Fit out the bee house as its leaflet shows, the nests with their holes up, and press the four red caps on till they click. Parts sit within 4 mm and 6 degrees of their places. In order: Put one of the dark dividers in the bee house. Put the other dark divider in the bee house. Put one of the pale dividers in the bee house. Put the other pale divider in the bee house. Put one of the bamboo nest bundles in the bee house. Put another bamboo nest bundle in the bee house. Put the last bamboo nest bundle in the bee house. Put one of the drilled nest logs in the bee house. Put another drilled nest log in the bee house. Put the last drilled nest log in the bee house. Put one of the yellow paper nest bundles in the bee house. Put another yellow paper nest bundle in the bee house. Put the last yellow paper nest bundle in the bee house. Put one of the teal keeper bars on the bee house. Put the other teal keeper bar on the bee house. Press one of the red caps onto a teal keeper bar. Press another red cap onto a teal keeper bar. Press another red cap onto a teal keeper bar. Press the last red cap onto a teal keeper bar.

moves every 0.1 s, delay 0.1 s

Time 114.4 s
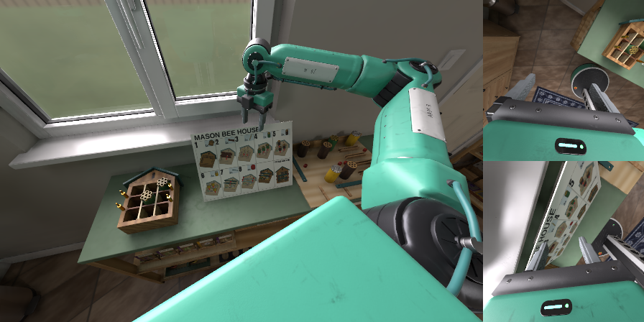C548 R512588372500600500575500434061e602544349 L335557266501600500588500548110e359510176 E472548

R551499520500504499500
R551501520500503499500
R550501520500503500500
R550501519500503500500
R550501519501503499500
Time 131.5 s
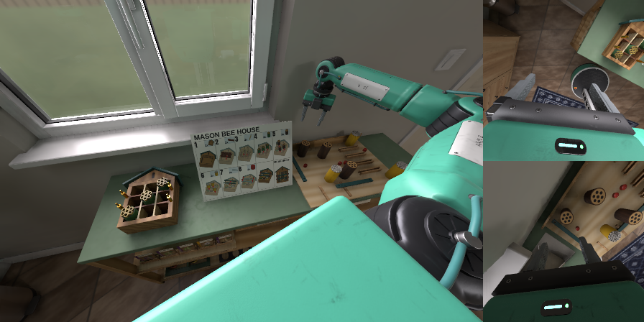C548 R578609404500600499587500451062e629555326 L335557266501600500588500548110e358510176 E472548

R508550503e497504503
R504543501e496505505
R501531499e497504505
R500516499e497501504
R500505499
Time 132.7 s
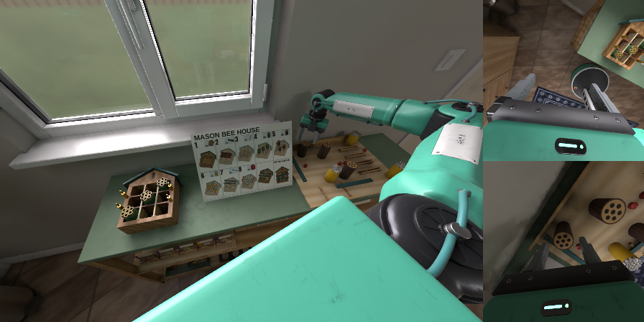C548 R582636406500600500588500452062e628558328 L335557266501600500588500548110e358510176 E472548

hold
hold
R501506500
R501513500
R501518499
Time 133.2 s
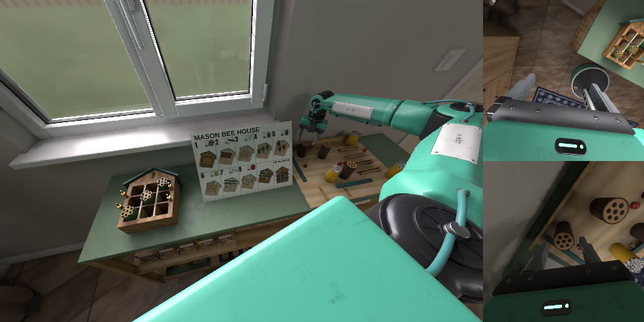C548 R582638406500600500588500452062e628558328 L335557266501600500588500548110e358510176 E472548

R501519499
R500513499
R500506499
R500501499
hold
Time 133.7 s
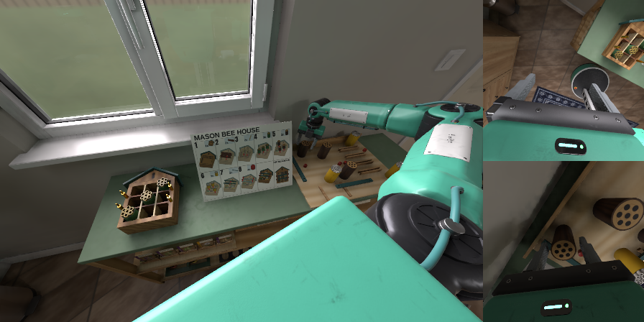C548 R582646406500600500588500452062e627560330 L335557266501600500588500548110e358510176 E472548

R500499499500500500476
hold
hold
hold
hold
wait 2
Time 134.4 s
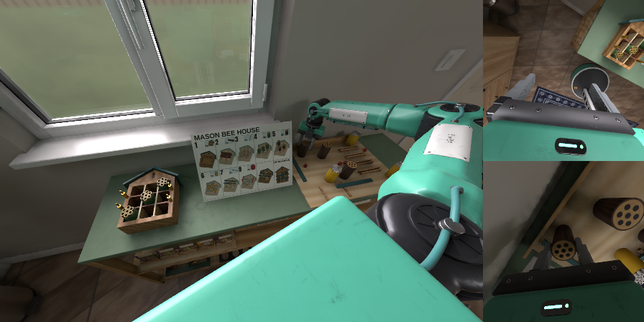C548 R582646406500600500588500452045e627560330 L335557266501600500588500548110e358510176 E472548

hold
R500498499
R500491499500500500490
R500480499
R500465499
R500452499
R500446499
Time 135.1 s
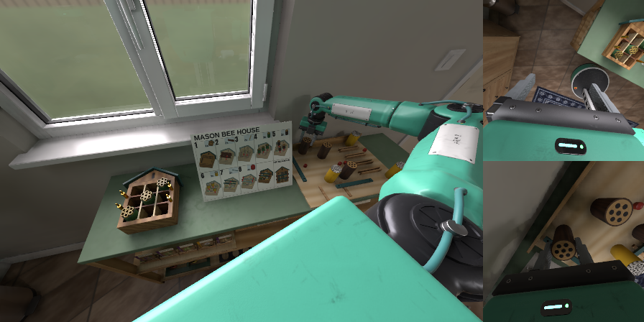C548 R582637406500600500588500452044e628559328 L335557266501600500588500548110e358510176 E472548

R500445499
R499445498
R497444498
R492446496e495489504
R486448494
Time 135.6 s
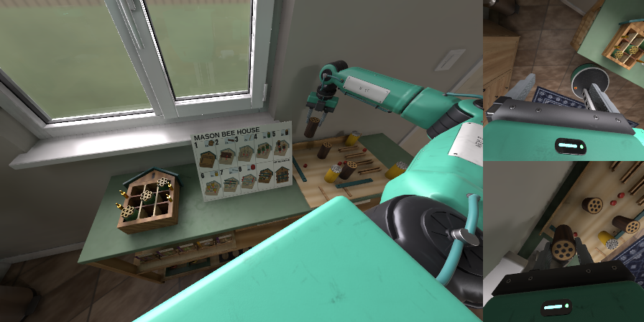C548 R582607406500600500588500452044e630555326 L335557266501600500588500548110e358510176 E472548

R479450492
R472454489
R465461487
R460467485
R455474483
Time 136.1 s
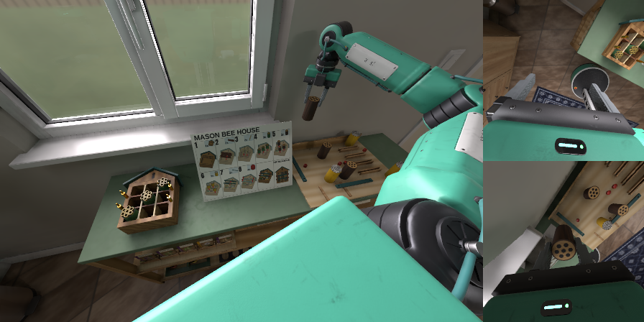C548 R569582402500600500588500452044e625550331 L335557266500600500588500548110e358510176 E472548

R452481482e481486516
R451487482e480486516
R450490482e478489517
R449495481e475489518
R449497481e473489518
